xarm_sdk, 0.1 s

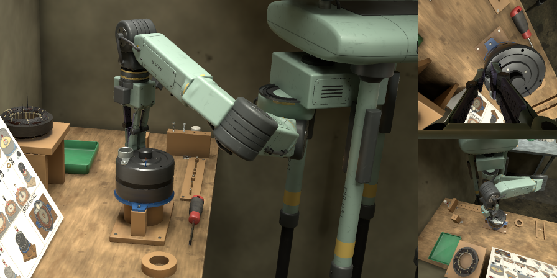R 574 -60 182, 0 0 -100, -47 88 0, 13. Base. Camera 954 1372 768, -34 -87 -36, -94 34 6
arm.set_servo_cartesian([573.9, -59.8, 182.2, -179.9, 0.1, -152.1])
arm.set_gripper_position(92)
base.move(0.0, 0.0, 0.0)

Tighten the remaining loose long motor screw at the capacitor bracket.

arm.set_servo_cartesian([574.9, -61.1, 181.3, -179.9, 0.1, -137.9])
